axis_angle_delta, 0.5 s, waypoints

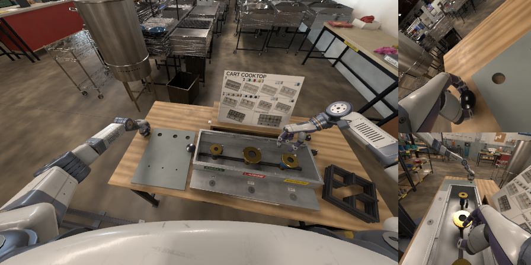R 441 -389 1012, -44 23 -87, 46 89 0, 17, tips 15 24 124, 15 70 125, 6 43 74, -10 40 66, -21 39 59. L 680 357 817, 0 0 -100, -99 17 0, 42, tips 15 -17 124, 24 -74 125, 6 -74 126, -10 -40 64, -21 -39 58. Base. Head 0 52. Camera 125 0 1525, 62 0 -79, 0 -100 0

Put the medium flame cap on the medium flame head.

right position: 0.0 0.0 0.0; gripper: 1.7; thumb: 0.0 0.0 0.0; index: 0.0 -0.1 0.0; middle: 0.0 0.0 0.0; ring: 0.0 0.0 0.0; little: 0.0 0.0 0.0
left position: -1.7 -5.2 3.7; rotation: 0.01 0.00 -1.00 1.5; gripper: 2.7; thumb: 0.1 -1.2 -0.2; index: -0.1 0.8 -0.1; middle: 0.0 0.8 -0.2; ring: 0.0 0.0 -0.5; little: 0.0 -0.1 -0.4
base: 0.0 0.0 0.0
